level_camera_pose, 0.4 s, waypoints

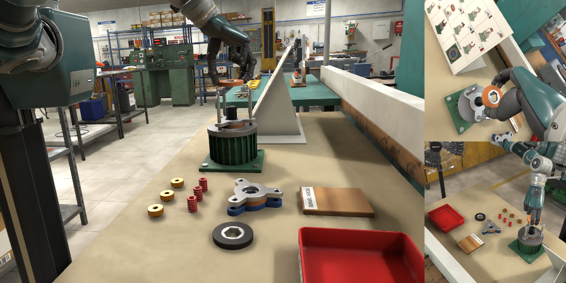R 37 60 720, -1 100 0, 92 1 38, 52, tips 15 12 124, 24 78 125, 6 80 125, -10 42 56, -22 42 51. Base. Camera 264, -2 28 96, 100 7 0
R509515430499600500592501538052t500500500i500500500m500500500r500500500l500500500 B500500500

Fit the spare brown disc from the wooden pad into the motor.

R509521430499600500592501538037t501524496i499488498m500487497r500499501
